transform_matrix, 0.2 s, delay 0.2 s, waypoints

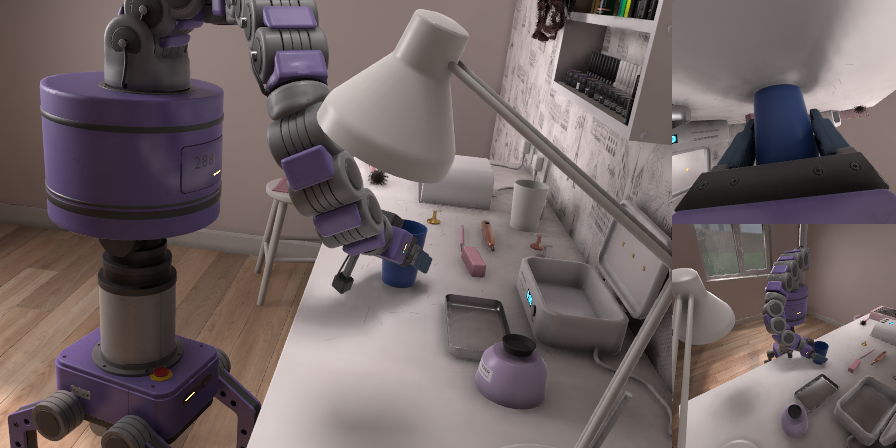R 588 -50 43, 23 82 -52, -96 27 0, 70. Base. Camera 817 -1060 463, -31 89 -34, 93 36 9
matrix: -0.138 -0.964 0.228 0.588 -0.503 0.267 0.822 -0.050 -0.853 -0.001 -0.522 0.043; gripper: 0.070
base: 0.000 0.000 0.000

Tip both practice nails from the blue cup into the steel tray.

matrix: -0.139 -0.963 0.229 0.588 -0.506 0.268 0.820 -0.050 -0.851 -0.003 -0.525 0.066; gripper: 0.060
